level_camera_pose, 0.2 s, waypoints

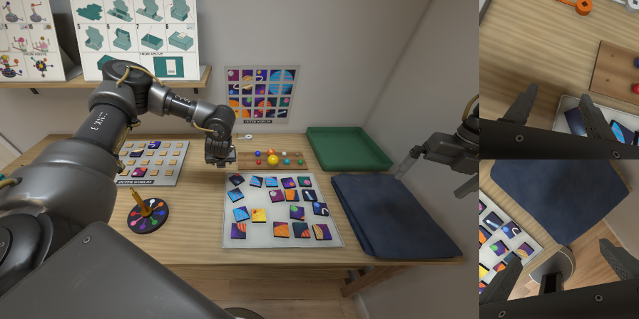R 462 339 279, 0 100 0, 88 0 -48, 110. L -75 518 539, -5 86 51, 100 0 10, 60. Base. Head 29 43. Camera 609, 0 68 73, 100 0 0
R615585320500600500588500452110 L481630385495586551600500510060 B500500500 E500500

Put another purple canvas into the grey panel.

L506632376494588547599500512060 B500500501
